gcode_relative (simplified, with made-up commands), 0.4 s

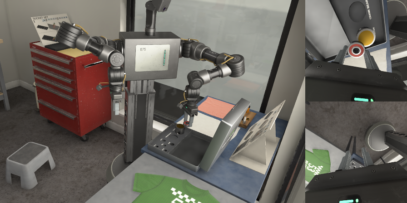R 399 -268 234, 0 0 -100, -100 0 0, 34. L 383 173 101, 0 1 -100, -100 -8 0, 51. Base. Camera 1596 -469 916, -84 28 -45, 29 96 7

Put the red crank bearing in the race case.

T2 G91 G1 X19.4 Y-80.1 Z-6.2 A-0.1 B0.2 C-9.5 S41.3
